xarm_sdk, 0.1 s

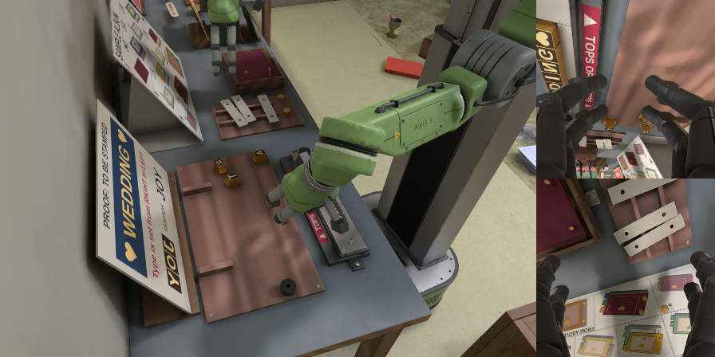R 460 -256 149, -1 0 -100, 42 91 0, 126, tips 18 -74 147, 18 74 147, -18 74 147, -18 -74 147. L 489 177 70, 4 -42 -91, 99 10 0, 37, tips 19 27 147, 18 -27 147, -18 -26 147, -18 26 146. Base. Camera 727 585 633, -28 -63 -72, -92 40 1
right.set_servo_cartesian([460.1, -256.1, 149.3, -179.8, -0.3, 155.1])
right.set_gripper_position(850)
right.move_thumb(18.4, -73.8, 146.7)
right.move_index(18.4, 73.7, 146.7)
right.move_middle(-18.4, 73.7, 146.7)
right.move_ring(-18.4, -73.7, 146.7)
left.set_servo_cartesian([488.9, 176.5, 69.7, 180.0, 24.8, 95.8])
left.set_gripper_position(252)
left.move_thumb(18.5, 26.7, 146.6)
left.move_index(18.4, -26.6, 146.6)
left.move_middle(-18.4, -26.4, 146.6)
left.move_ring(-18.4, 26.1, 146.5)
base.move(0.0, 0.0, 0.0)

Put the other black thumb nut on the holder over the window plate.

right.set_servo_cartesian([460.1, -255.9, 149.3, -179.8, -0.2, 155.1])
left.set_servo_cartesian([518.3, 222.2, 68.0, 179.6, 25.4, 97.2])
left.set_gripper_position(250)
left.move_thumb(18.5, 26.3, 147.0)
left.move_index(18.4, -26.2, 146.5)
left.move_middle(-18.4, -26.5, 146.5)
left.move_ring(-18.4, 26.5, 146.6)
base.move(0.0, -0.2, 0.0)
